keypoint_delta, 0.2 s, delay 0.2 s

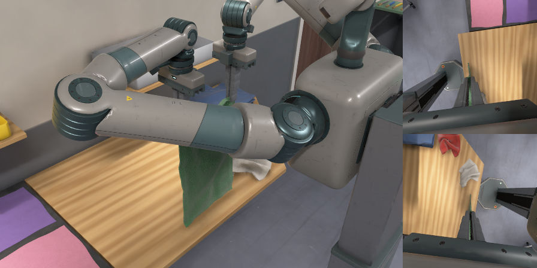R 94 595 1093, -1 100 1, 73 1 -68, 4. L -54 595 933, -1 100 1, -73 -1 68, 7. Base. Camera 1015, 0 56 83, 100 0 0

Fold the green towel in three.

R482539516497500503490501509 L481539515498500504491501510 B500500500
